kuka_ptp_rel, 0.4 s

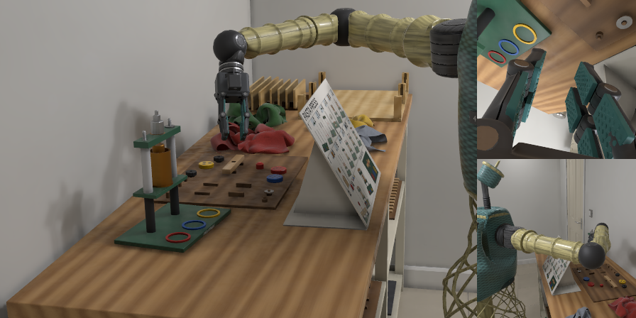R joints 83 96 97 120 -64 -65 123, 561 -464 179, 23 53 -81, -95 29 -8, 34. Torso joints 676. Base. Camera 1359 1244 643, -41 -87 -27, -90 44 -4

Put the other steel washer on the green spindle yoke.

PTP_REL {A1 -0.92, A2 -1.92, A3 -0.08, A4 6.09, A5 -13.76, A6 -8.58, A7 8.24}
GRIP(37.2)
